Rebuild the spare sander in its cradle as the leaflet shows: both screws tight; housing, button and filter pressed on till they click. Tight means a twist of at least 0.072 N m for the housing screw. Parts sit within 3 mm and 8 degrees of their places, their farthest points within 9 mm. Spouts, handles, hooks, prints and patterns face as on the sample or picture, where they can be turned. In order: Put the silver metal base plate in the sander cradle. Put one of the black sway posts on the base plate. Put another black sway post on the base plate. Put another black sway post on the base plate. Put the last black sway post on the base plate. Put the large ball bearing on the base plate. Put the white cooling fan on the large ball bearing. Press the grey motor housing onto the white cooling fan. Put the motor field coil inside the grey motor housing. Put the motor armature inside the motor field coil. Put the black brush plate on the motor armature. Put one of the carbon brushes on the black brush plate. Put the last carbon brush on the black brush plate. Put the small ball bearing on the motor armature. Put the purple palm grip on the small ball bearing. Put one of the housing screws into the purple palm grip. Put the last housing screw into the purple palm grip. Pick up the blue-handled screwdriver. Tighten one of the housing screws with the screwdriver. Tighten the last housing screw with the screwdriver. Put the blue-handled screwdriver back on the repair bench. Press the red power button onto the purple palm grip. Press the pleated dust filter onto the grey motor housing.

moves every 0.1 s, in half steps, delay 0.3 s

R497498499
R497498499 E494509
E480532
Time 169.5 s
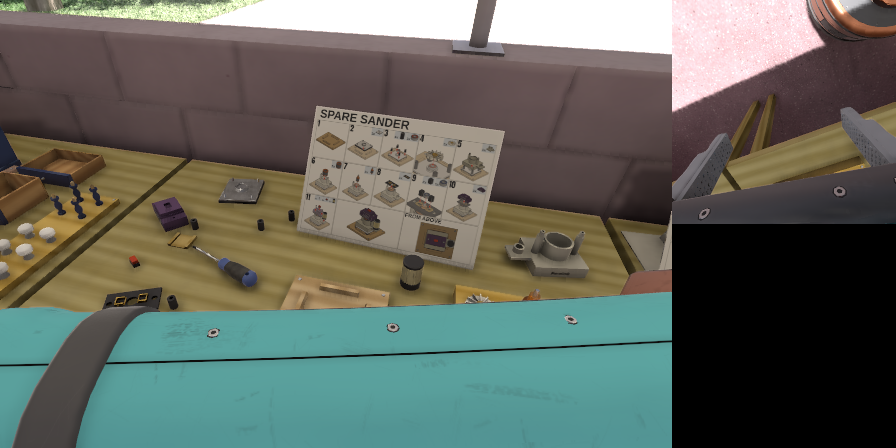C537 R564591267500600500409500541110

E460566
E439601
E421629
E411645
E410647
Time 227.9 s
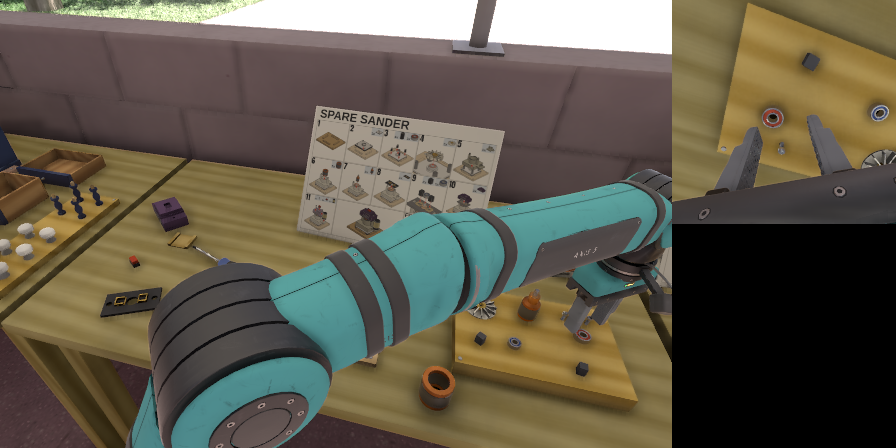C537 R609631353500600500404500471046

hold
hold
R496508501
R494518500
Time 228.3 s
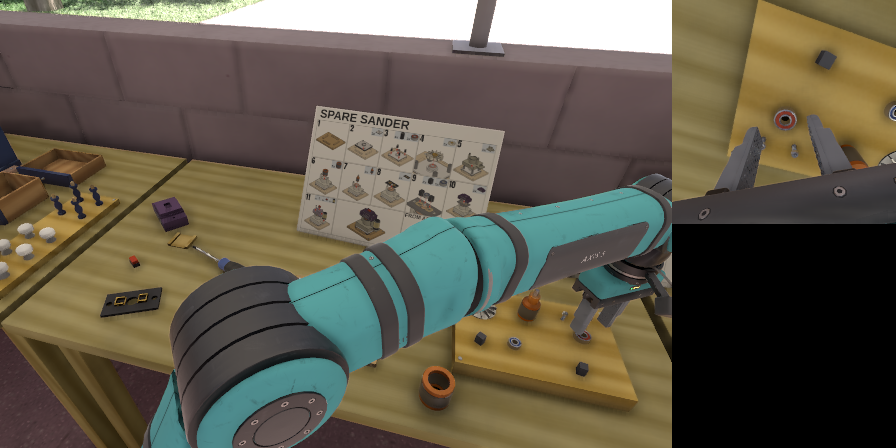C537 R612632353500600500404500473046

R494524500
R496524499
R496522499
R498522499
hold
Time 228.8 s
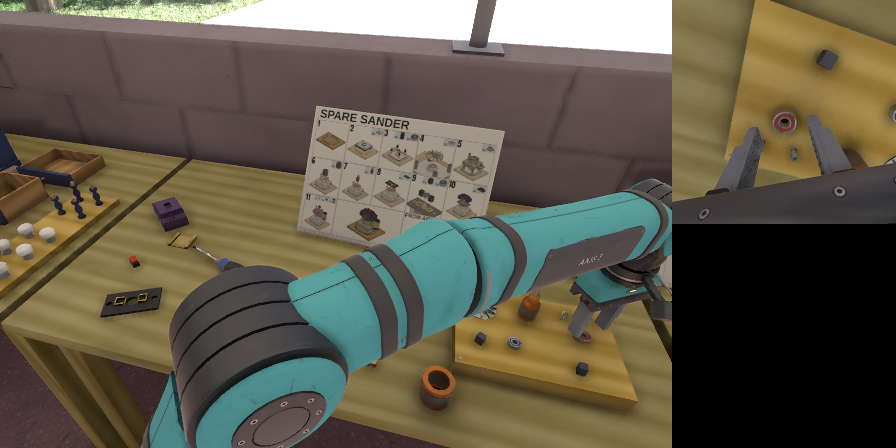C537 R611635353500600500404500473046

R498506499
hold
R496498499500500500460
R496496499500500500460
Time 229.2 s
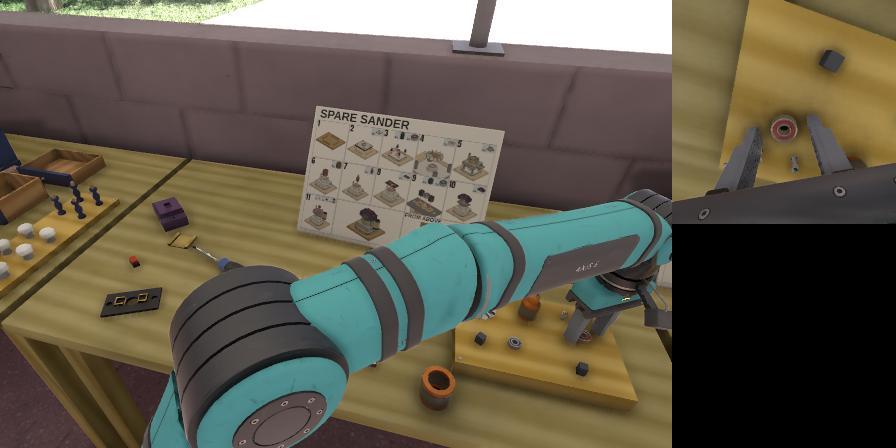C537 R611639353500600500404500473046

R496496499500500500464
R498496499
hold
hold
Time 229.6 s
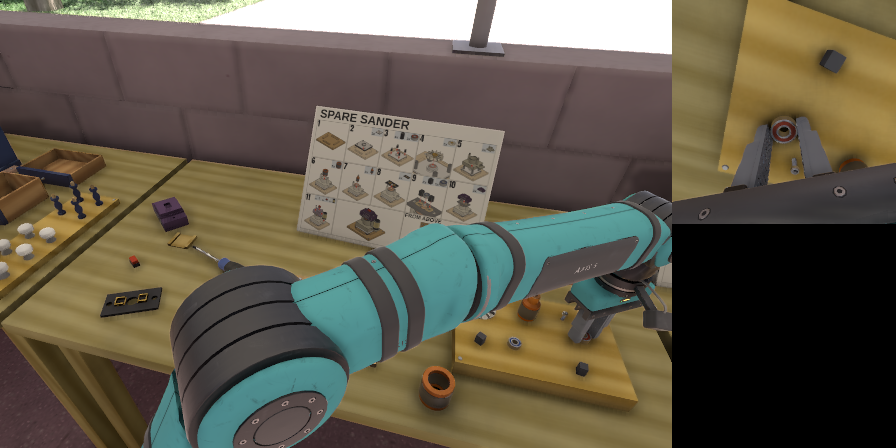C537 R611639353500600500404500473025

R496484499
R492470498
R474446495
R448430492
R412432488
R378446484
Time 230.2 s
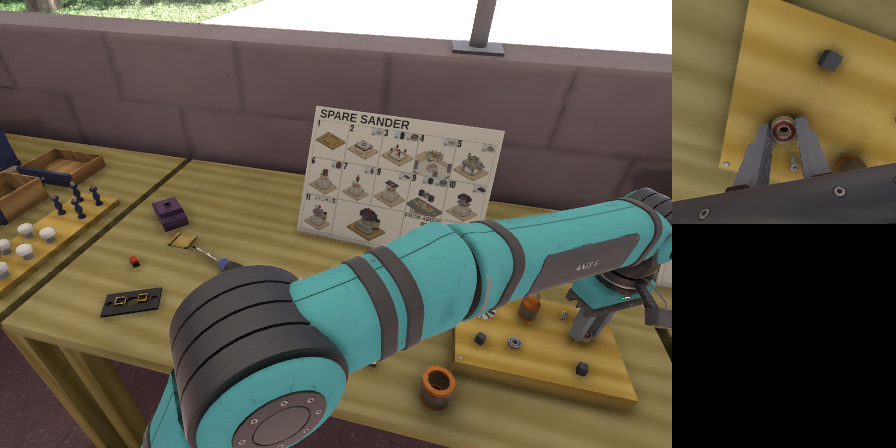C537 R611637353500600500404500473025

R349470484
R333484486
R325492494
R321496501
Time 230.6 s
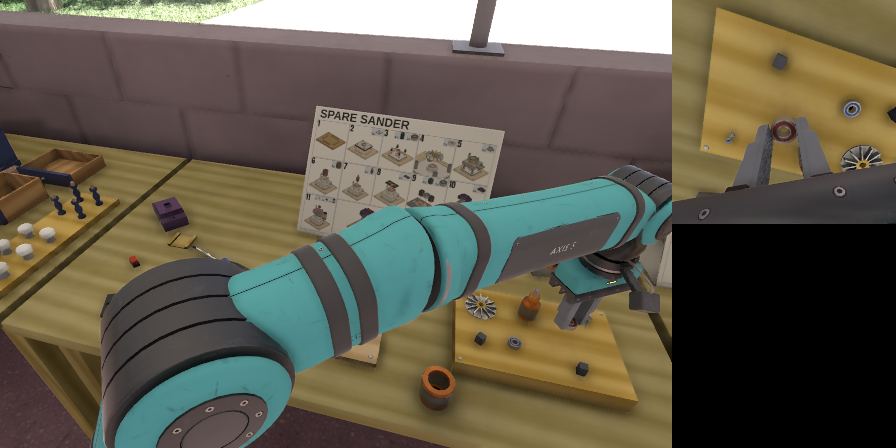C537 R598628352500600500404500473025

R321498510
R321498516
R323498523
R325498531
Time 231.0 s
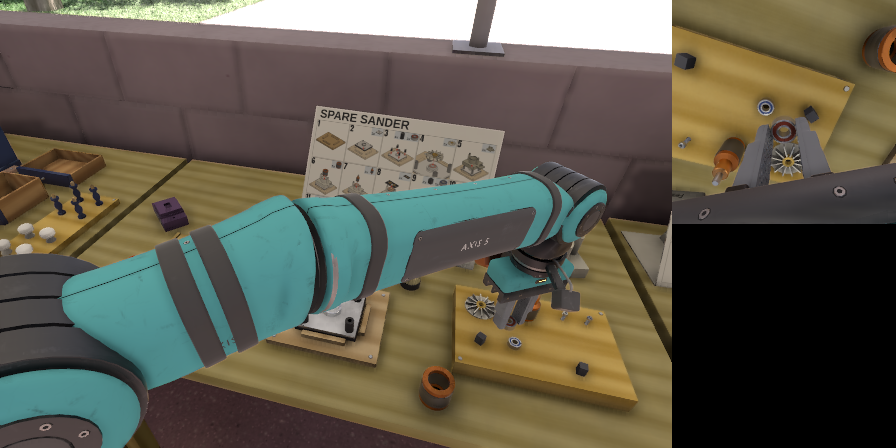C537 R571627351501600500404501473025

R326498540
R329496547
R330496556
R337498562
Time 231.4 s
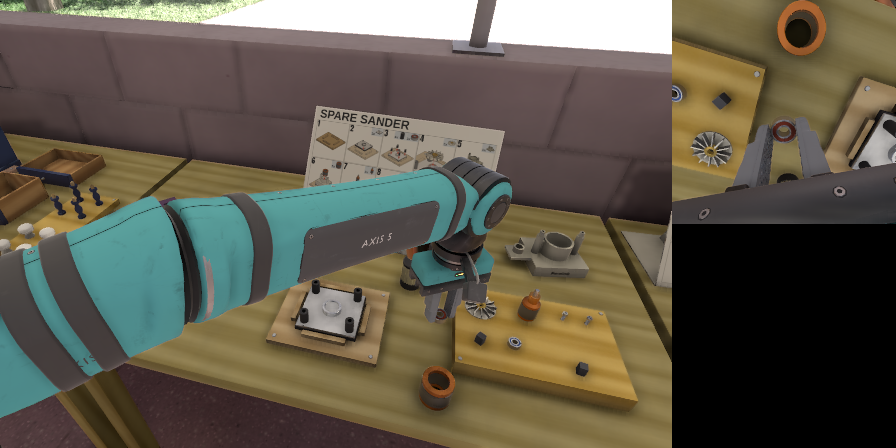C537 R544627355501600500404500473025

R352502562
R374508558
R406524544
R437542530
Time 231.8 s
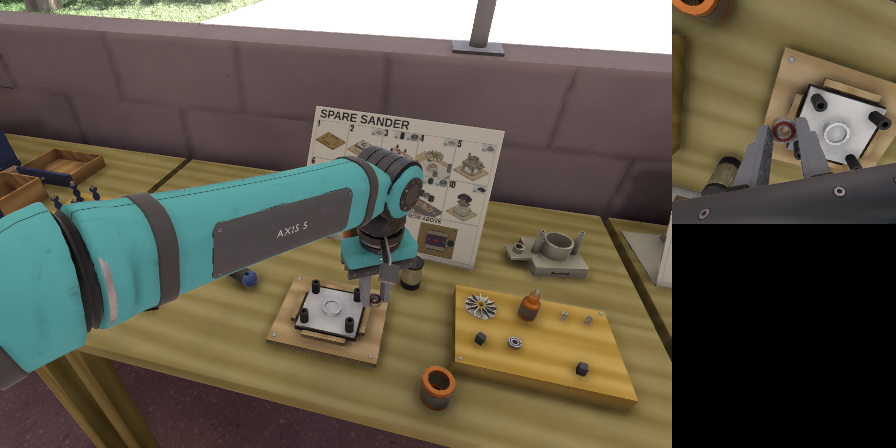C537 R518627363501600499404501473025

R468548516
R485544508
R495526503
hold
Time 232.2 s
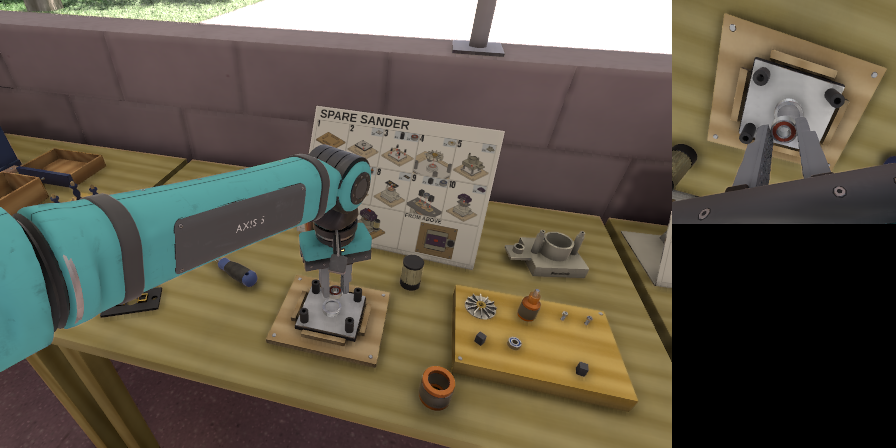C537 R503632370500600499404500473025

hold
hold
R499500496
R500502494
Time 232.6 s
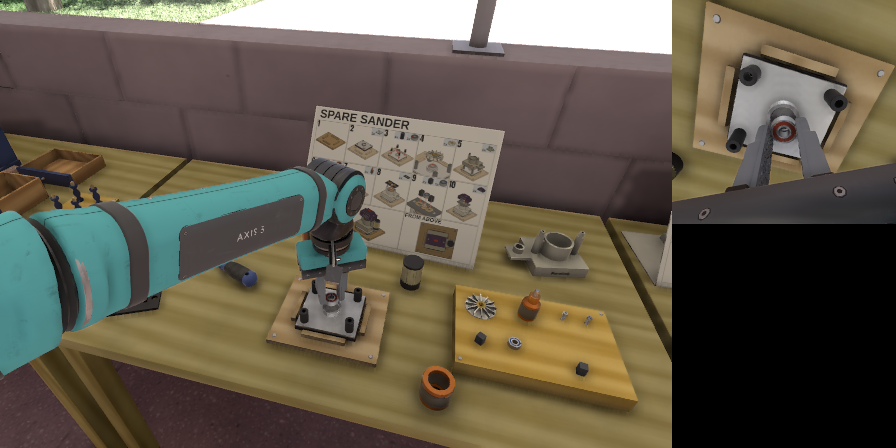C537 R502636371500600500404500473025

R500506494
R500508494502500501500
R499510496
R499510498
R499510498
R500510500
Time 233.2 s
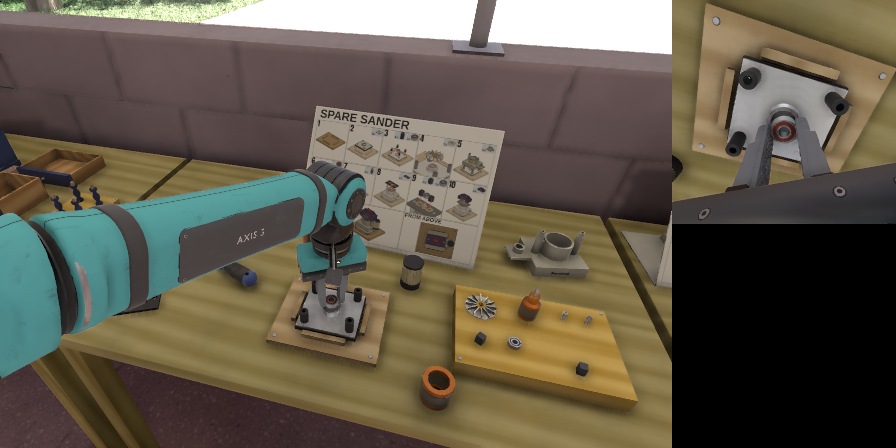C537 R502637370500600500404500473025

hold
hold
hold
R501502498
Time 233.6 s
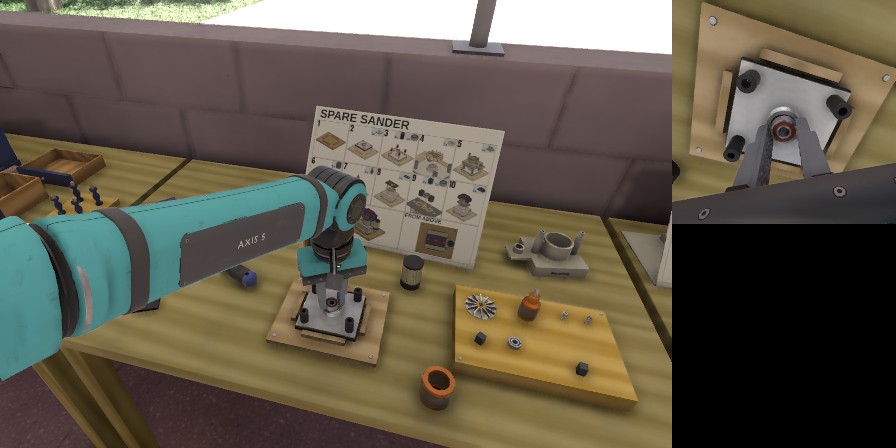C537 R502639370500600501404500473025

R501500498
R501498498
hold
hold
R498500499
R498502499
hold
R498504499
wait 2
R499510498
R499516498
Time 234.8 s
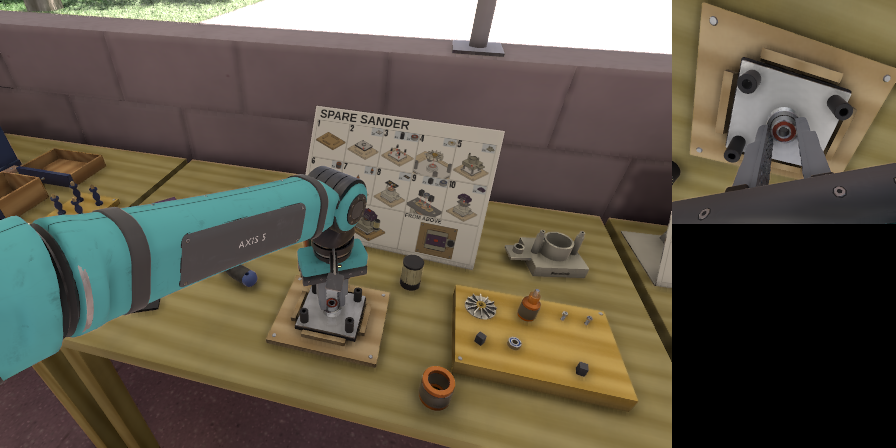C537 R502639370500600501404500473025

R499522498
R498526499
R500526500
hold
R498516499
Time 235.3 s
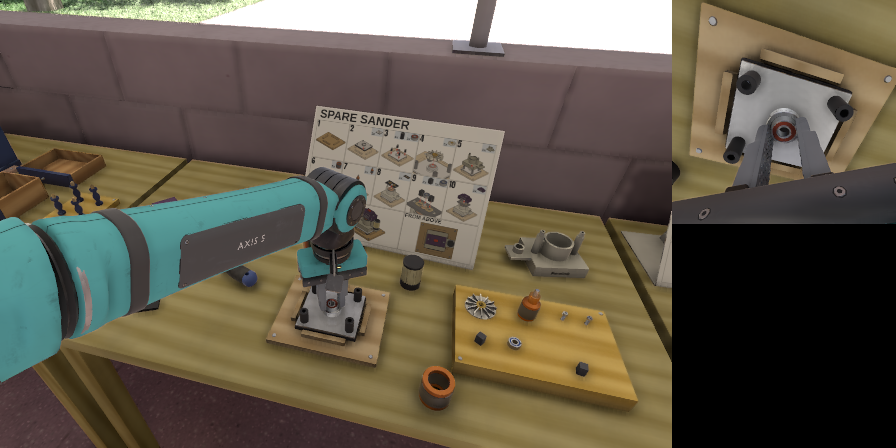C537 R502639370500600501404500473025

R499510498
R499506498
R499502498
R499500498
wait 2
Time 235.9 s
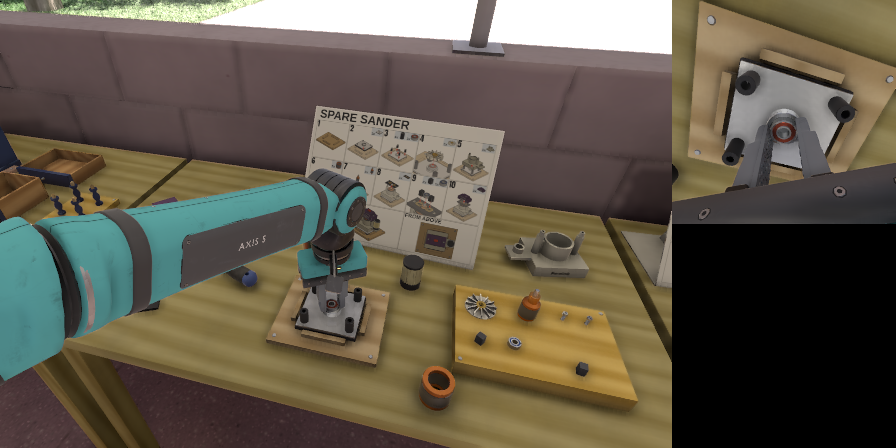C537 R502640370500600500404500473025

R499500498500500500510
R498500499500500500508
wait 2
R500498500
R500488500
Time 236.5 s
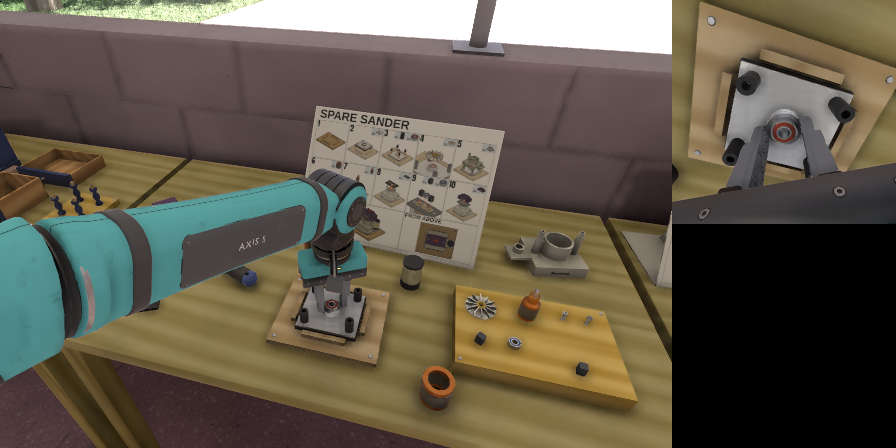C537 R502640370500600500404500473033

R502472499
R513450497
R530434498
R565440498
R600456499
R635476499
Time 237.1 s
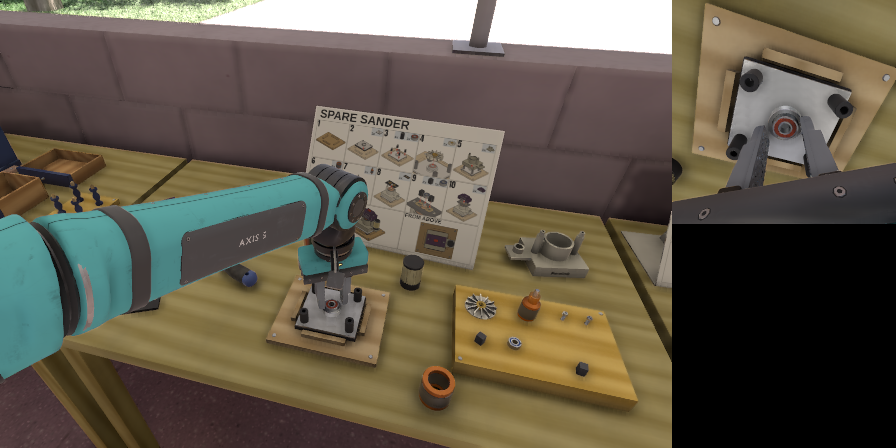C537 R503637370500600500404500473033

R658488499500500500540
R669496498499500498540
R675498498499500498540
R675498497499500498520
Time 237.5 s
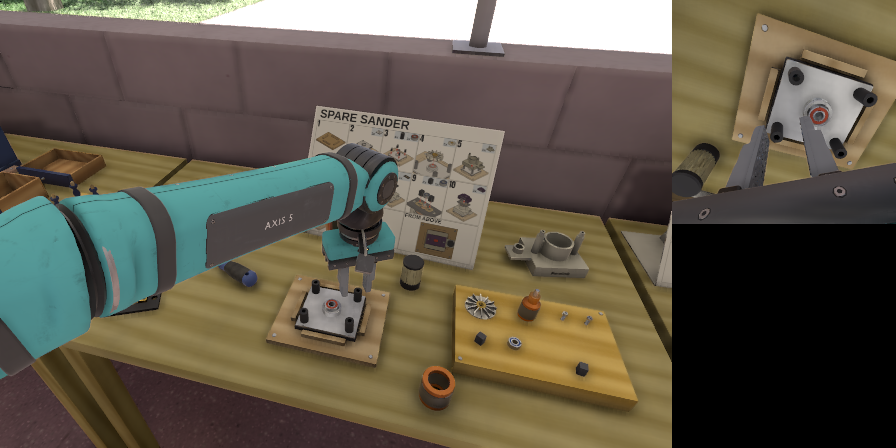C537 R516629370499600501404500473033

R675498499
R663502498
R646508500
R611516498
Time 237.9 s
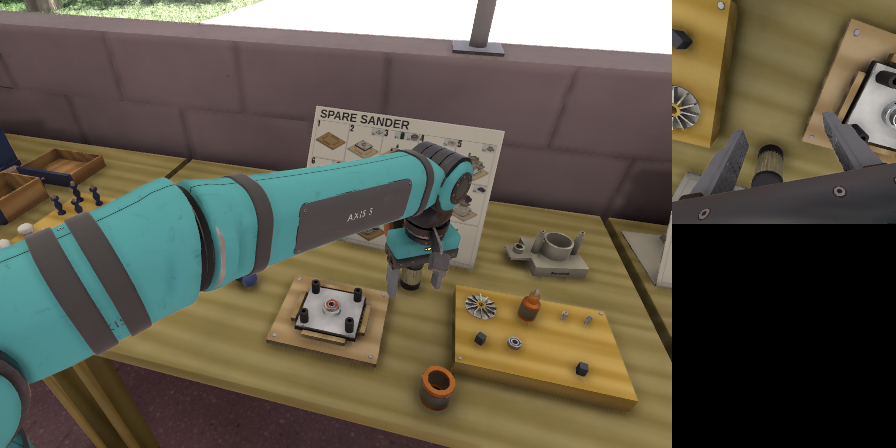C537 R543629370500600500404500473076

R577520499
R542516499
R517508499
R504502499
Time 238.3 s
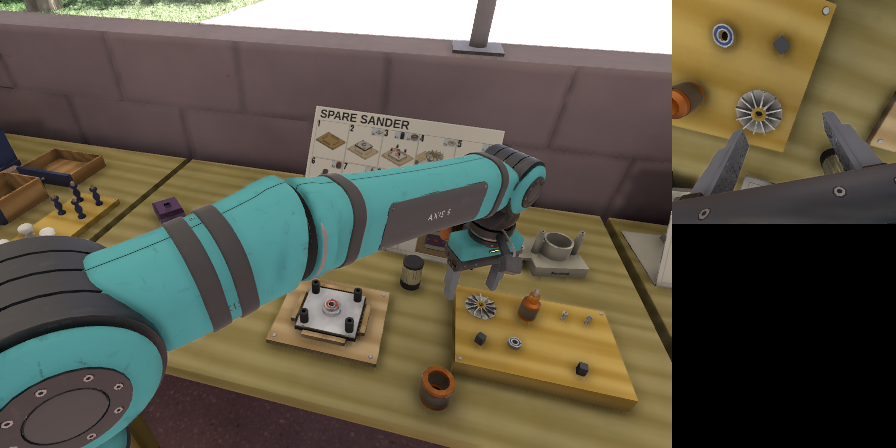C537 R567630370499600500404499473076

hold
hold
R498508499
R498518499
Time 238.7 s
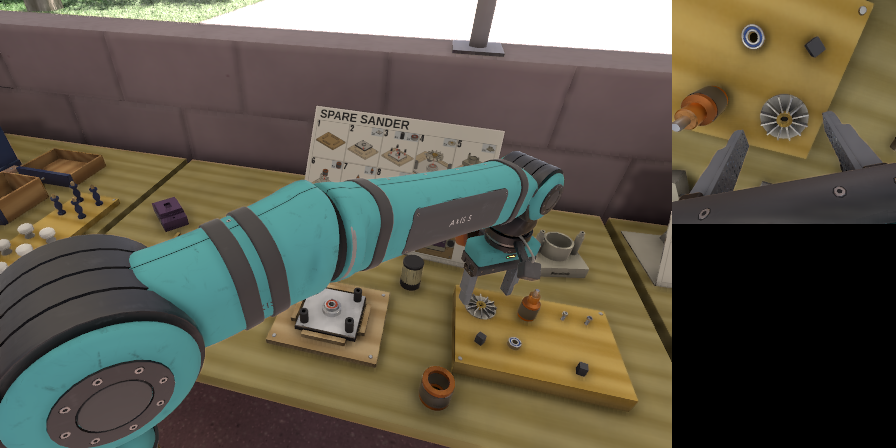C537 R572633370500600500404500473076

R496526499
R496528499
R496528499
R498526499
R498518499
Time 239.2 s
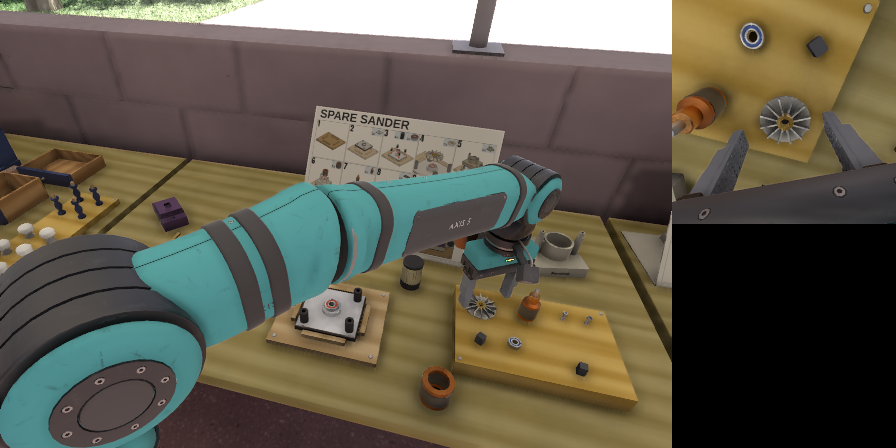C537 R573635370500600500404500473076

hold
hold
R496498499500498500460
R498498499500498500460
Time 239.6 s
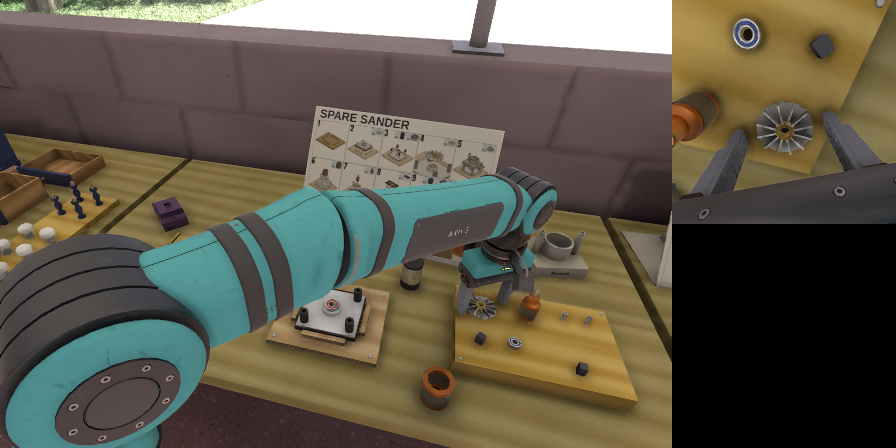C537 R572640370500600500404500473076

R498498499500500500460
R498496499500500500460
R498496499500500500490
R498496499500500500490
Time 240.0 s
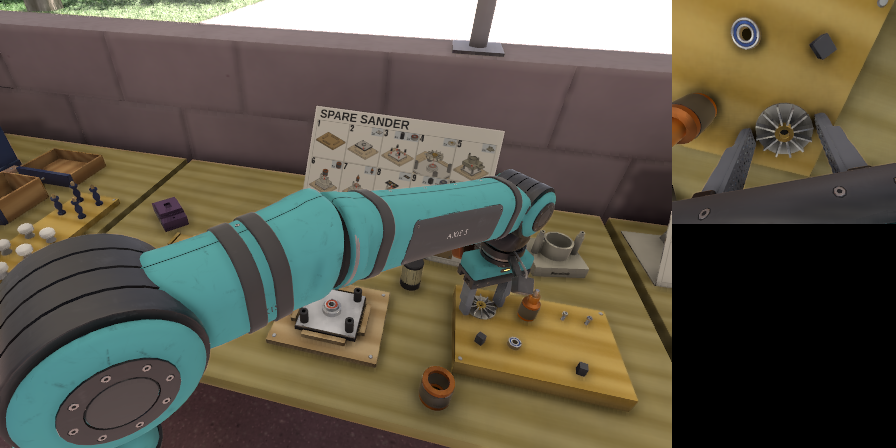C537 R572640370500600500404500472055

R498498499500500500490
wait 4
R496484499
R494468498
R482444499
R463430500
R427434500
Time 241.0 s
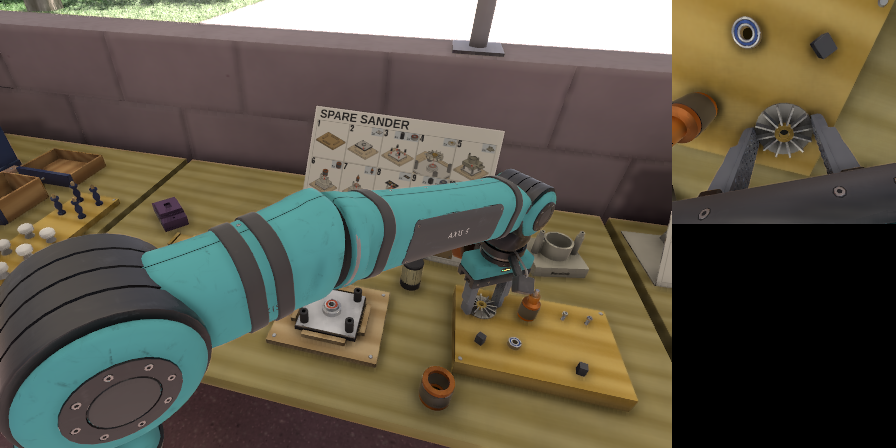C537 R572640370500600500404500472054

R392452500
R358474501
R335486500
R323494499
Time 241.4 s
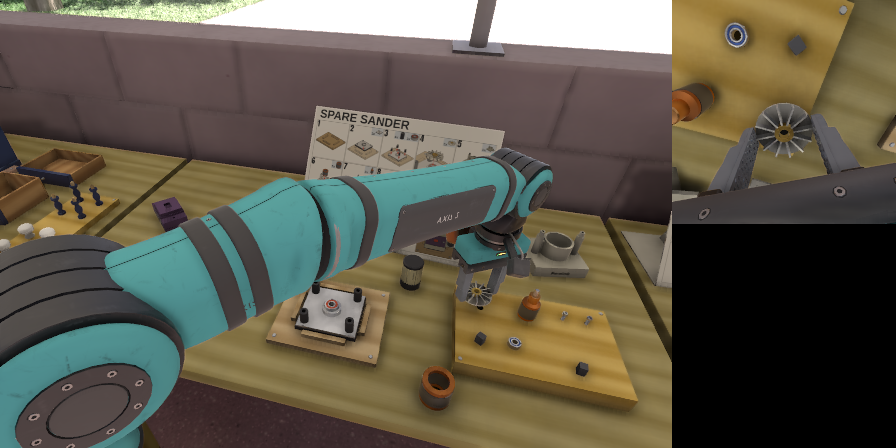C537 R566631370500600500404500472054

R319496500
R317498499
R319498500
R334498500
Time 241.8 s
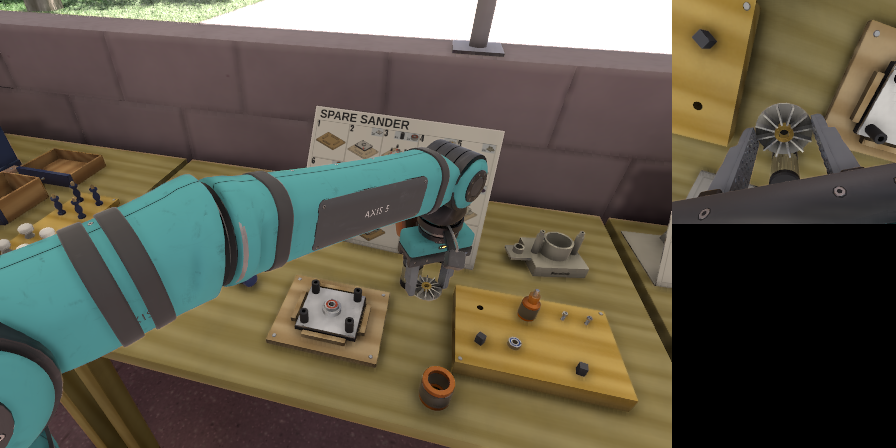C537 R541628371500600500404500472054

R354500500
R392508500
R427518500
R461528499
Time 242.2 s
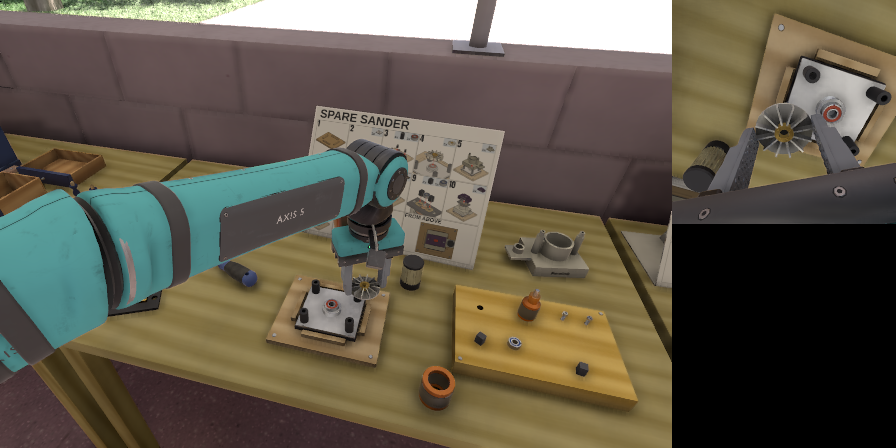C537 R514628371501600500404501472054

R482532499
hold
R498512499
hold
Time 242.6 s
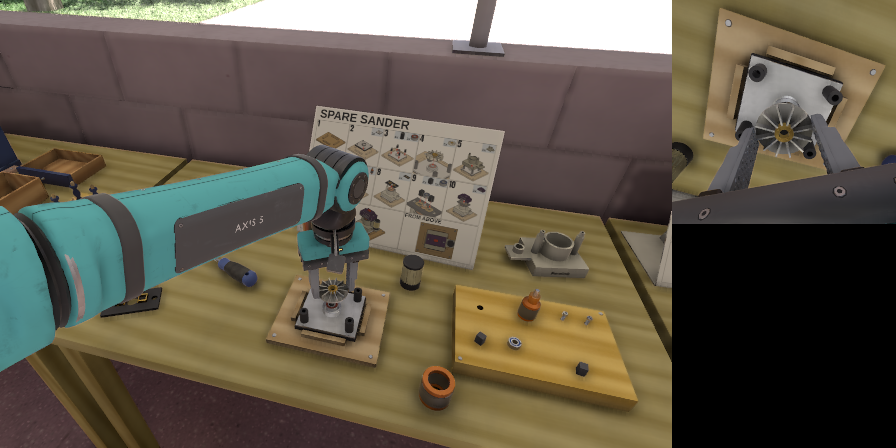C537 R503632371500600500404500472054

hold
hold
R499496498
hold
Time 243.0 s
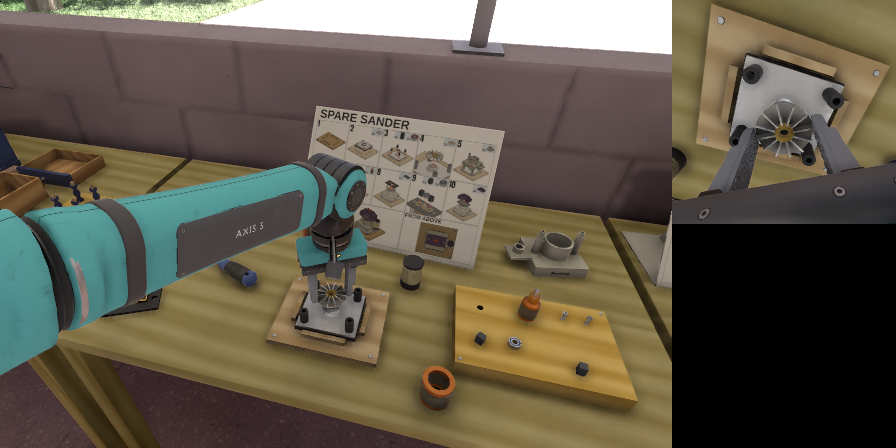C537 R502634371500600500404500472054

hold
R499496498
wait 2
R499500496
R500502494
R500506492
R500506494
R499508496
R499508498
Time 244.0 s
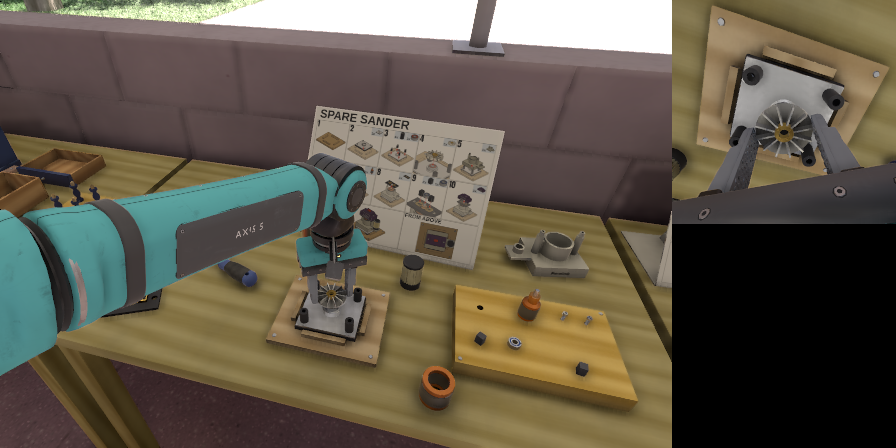C537 R502634371500600500404500472054

R499508498
R499508498
hold
hold
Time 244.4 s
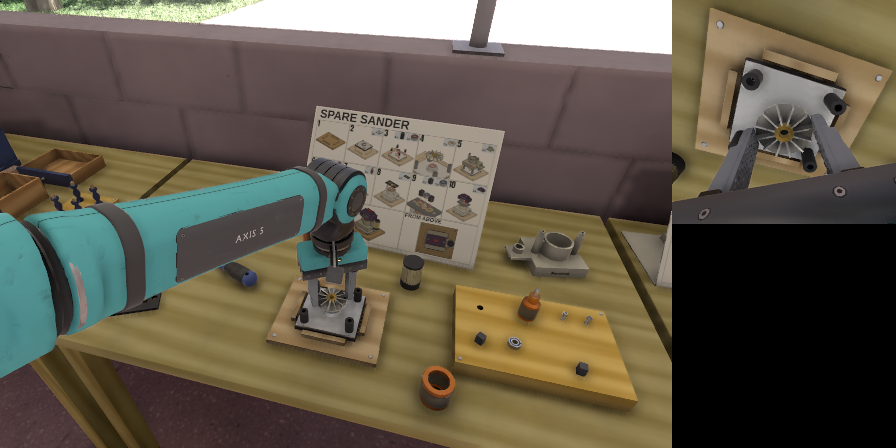C537 R502636370500600500404500472054

R498502499
hold
hold
R498500499
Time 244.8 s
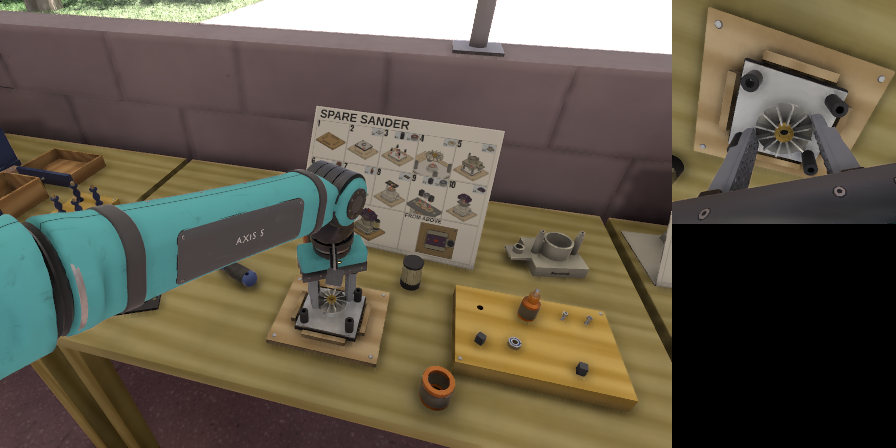C537 R502637370500600500404500472054

R498498499
hold
R498498501
hold
hold
R500502500
R501504498502500499500
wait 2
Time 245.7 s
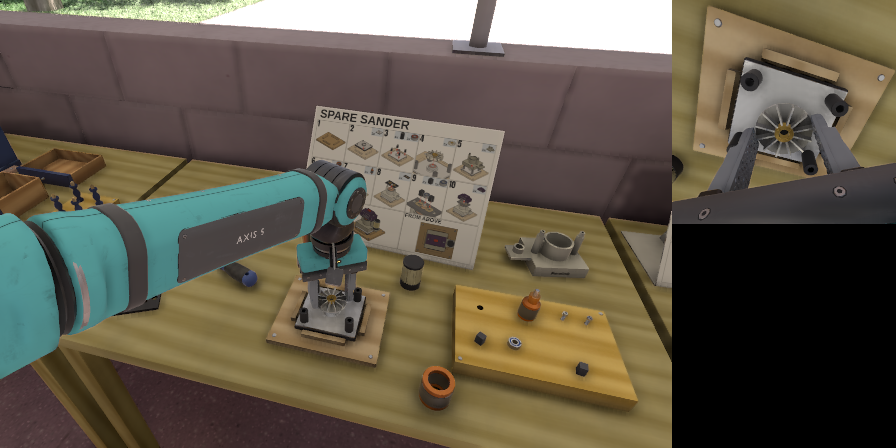C537 R502637370500600500404500472054

hold
R498502499
hold
hold
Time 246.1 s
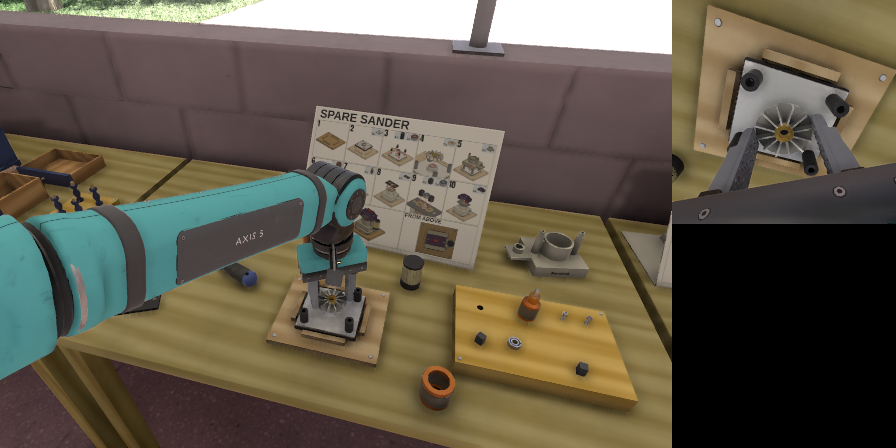C537 R502637370500600501404501472054

R499506498
R499510498
R499518498
R499524498
R499528498
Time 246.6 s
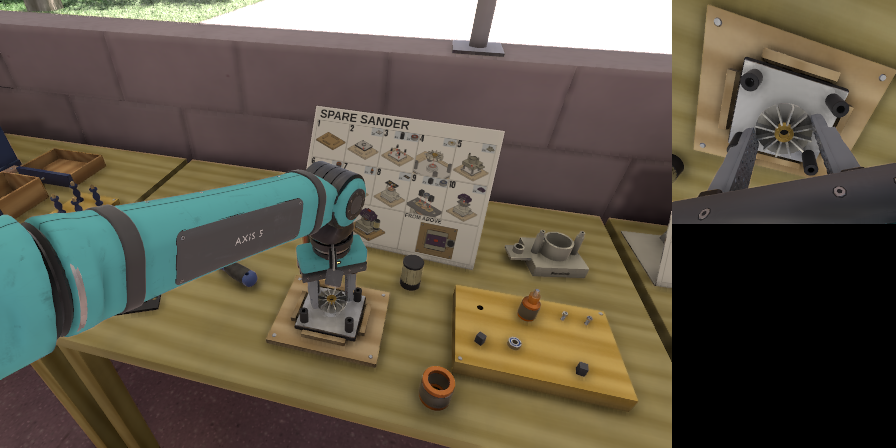C537 R502637370501600501404501472054

R499526498
R499524498
R499522498
R499518498
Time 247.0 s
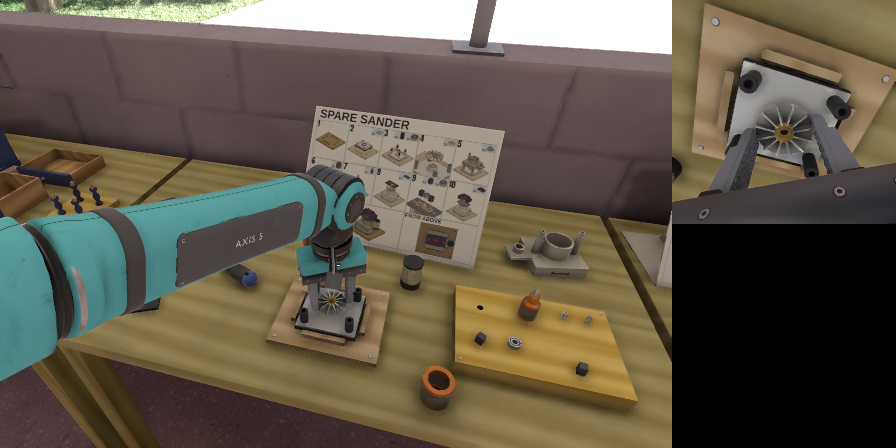C537 R502638370501600501404501472054

R499512498
R499506498
R499502498
R499500498
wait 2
R499500498500500500510
R499500498500500500509
R499496498
R499484498
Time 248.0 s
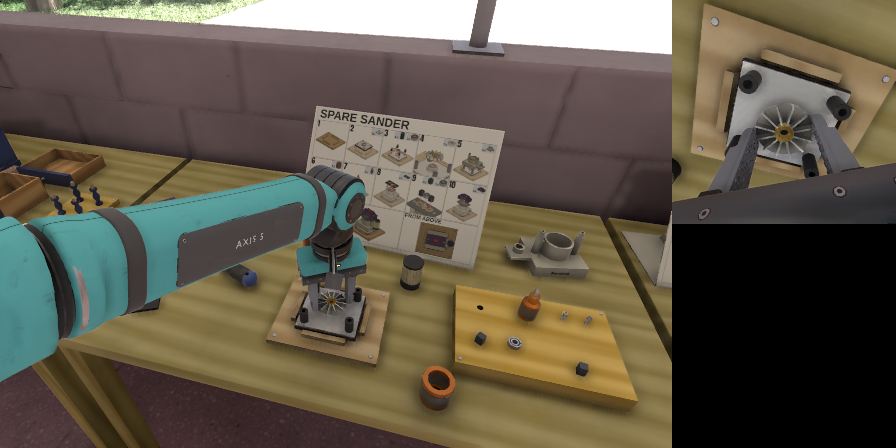C537 R502638370500600501404501472054

R502468501500502500500
R512440503500506500500
R529416508500514500500
R561412519501526498500
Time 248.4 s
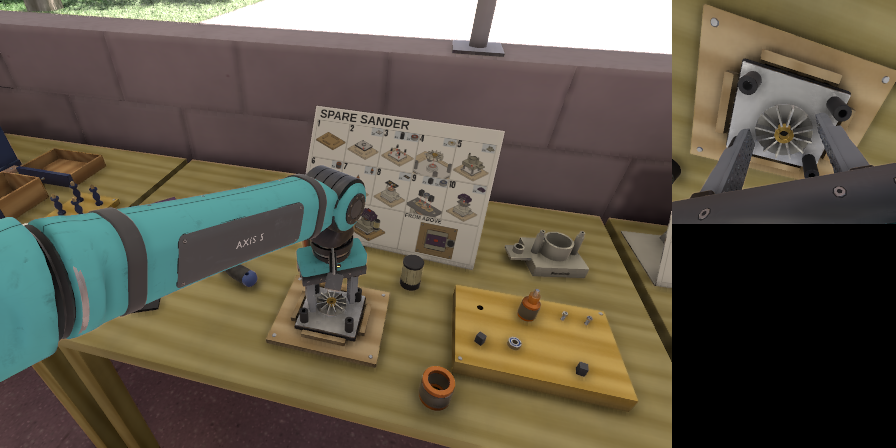C537 R502638370500600501404500472063

R595424531501542496500
R630452543499556494500
R656474552501568494517
R668490555501574492500
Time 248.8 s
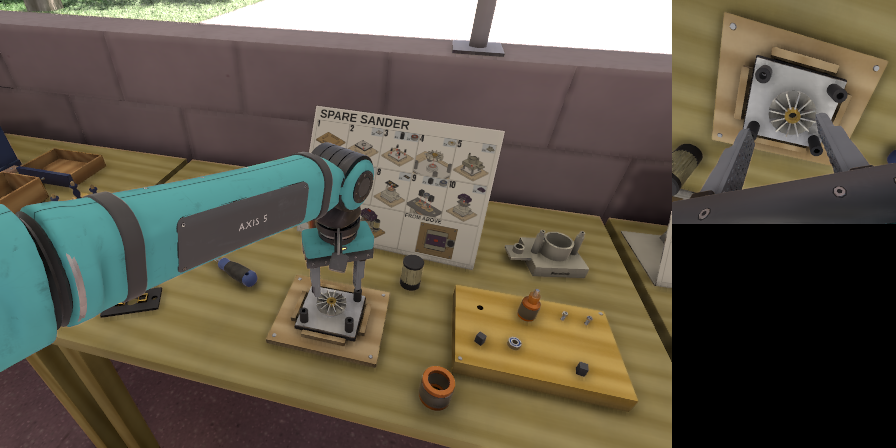C537 R506628371500600501402501478063

R674496557502576492500
R675498555503578492500
R676498558504578491500
R677498558506578492500
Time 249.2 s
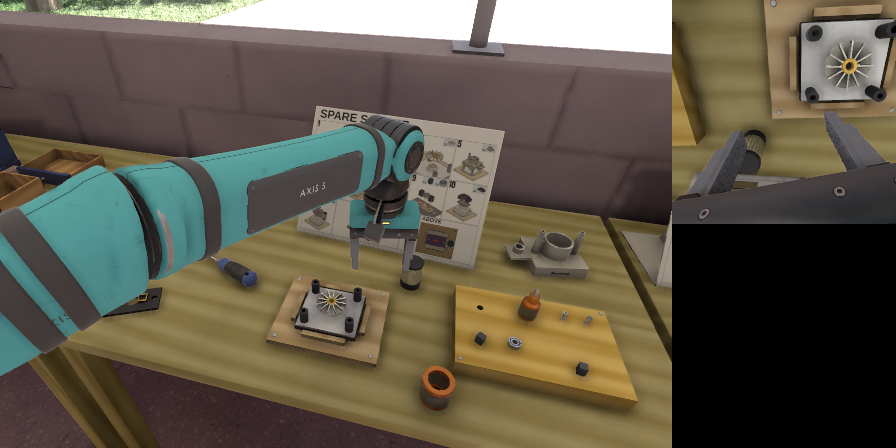C537 R528622379503600500401503511080

R678498558507576490500
R675498557507576491500
R676498557507576490500
R674498558508578490500
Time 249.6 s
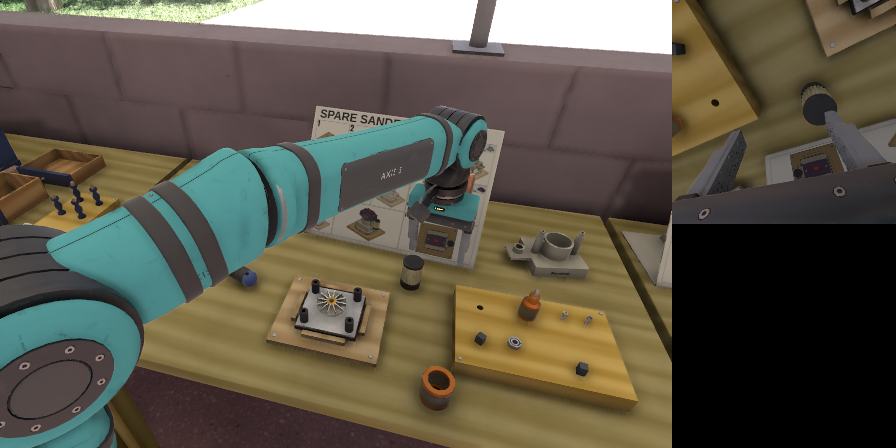C537 R555621388507600500414506551080

R675498559509578490500
R674498559510578490500
R673498559510576490500
R663500555510572491500
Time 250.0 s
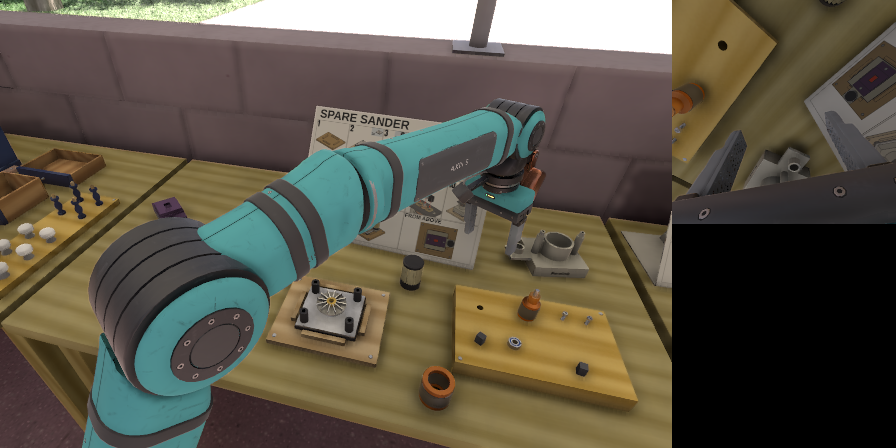C537 R583621397511599500442506581080

R646500548511564493500
R613500538507550493500
R578498525507534495500
R541496514502520496500
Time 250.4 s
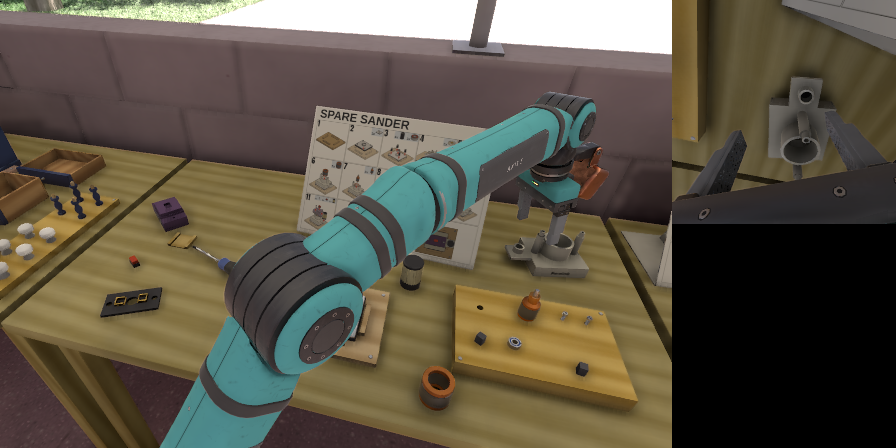C537 R610621406515599499480504598080

R518496504
hold
hold
hold
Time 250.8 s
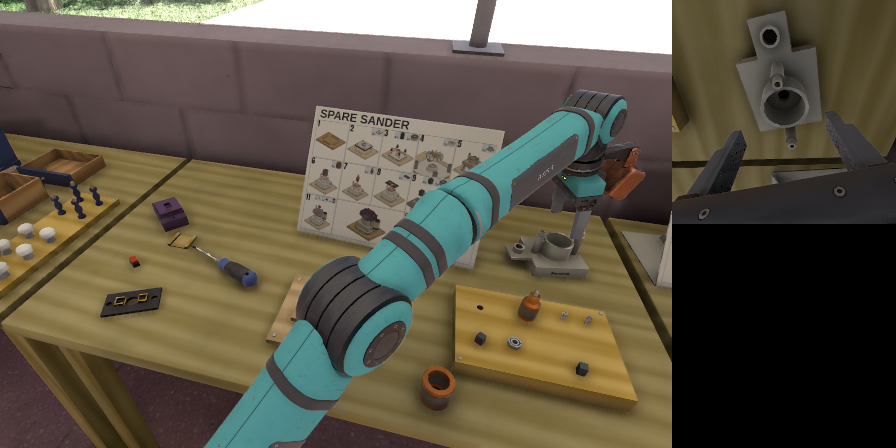C537 R626622411517599499503500600080

hold
hold
R496496500
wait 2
R494508500502500500500
R494518500
R494524500
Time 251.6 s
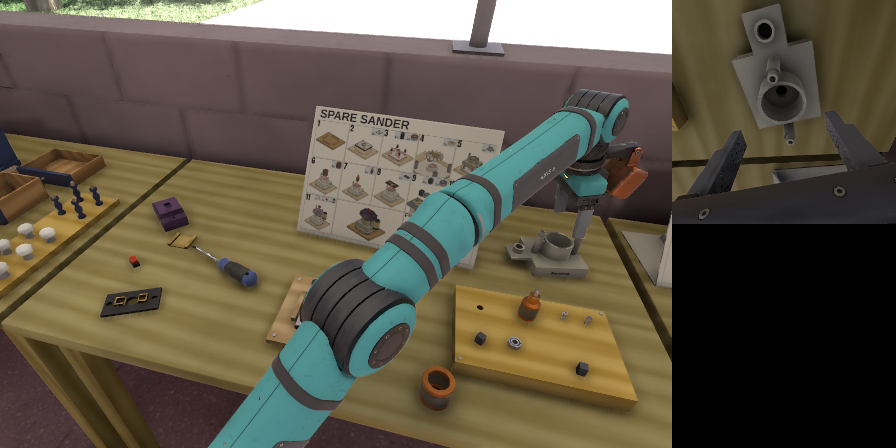C537 R626622412517598499504500600080

R496524500
R496532500
R496542500
R496552498
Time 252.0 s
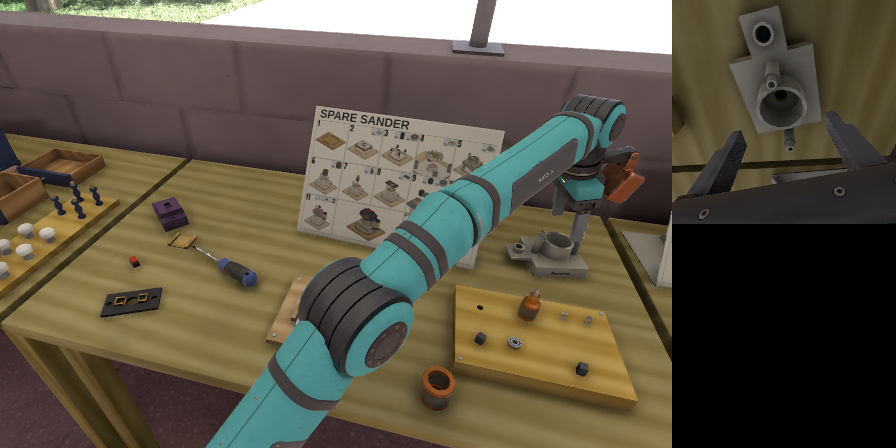C537 R626624412517598500504500600080

R498554498
R498546498
R498534498
hold
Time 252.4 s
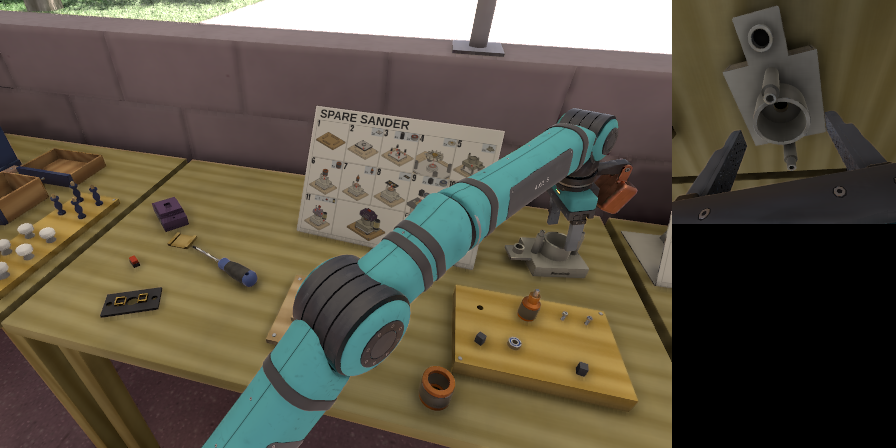C537 R626632412517599500504500600080

hold
hold
R498498498500500500460
R498498498500500500460
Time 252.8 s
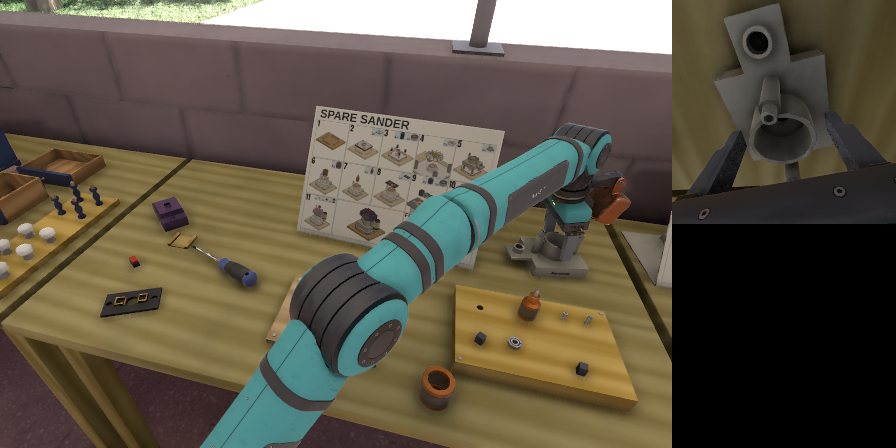C537 R626637412517598500504500600080

R498498498500500500460
R496496500500500500490
R496496500500500500490
R496496500500500500490
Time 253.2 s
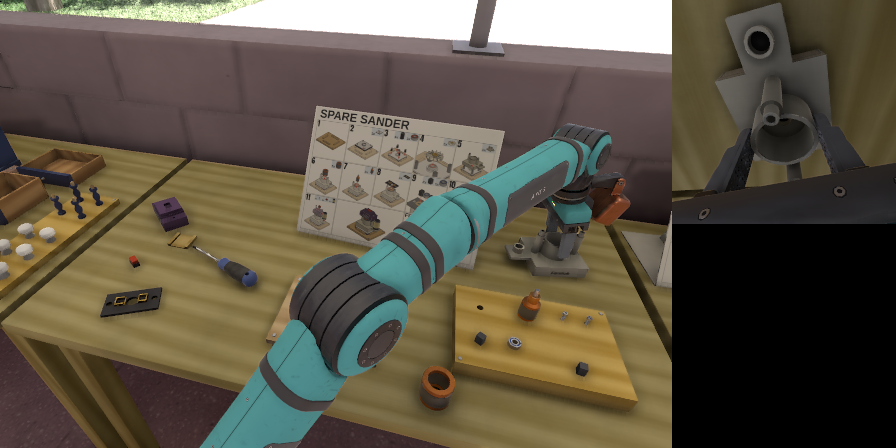C537 R626638412517598500504500600059

hold
hold
R498496498
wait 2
R496484498500498500500
R492468494500496500500
R477438485498484502500
R455410470496468504500
R421388450492444506500
R392386431490422508500
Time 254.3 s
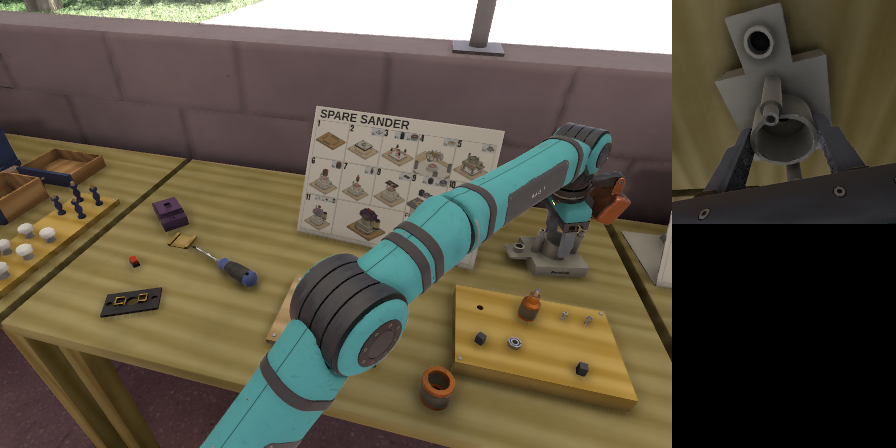C537 R626637412517599500504500600059

R365400419489404511500
R349426413489392512500
R340456413491388514500
R335478419493386512500
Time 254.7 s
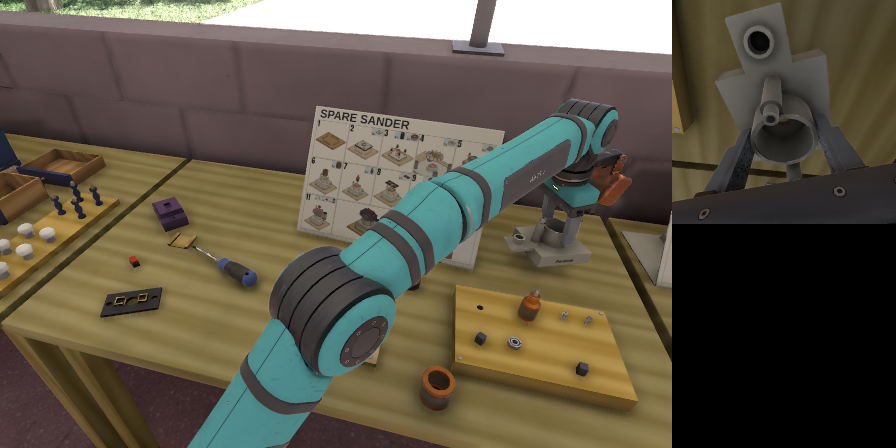C537 R614620404514599500473504596059

R332490424493384512500
R329496429496384513500
R326498434498384511500
R324498439501384511500
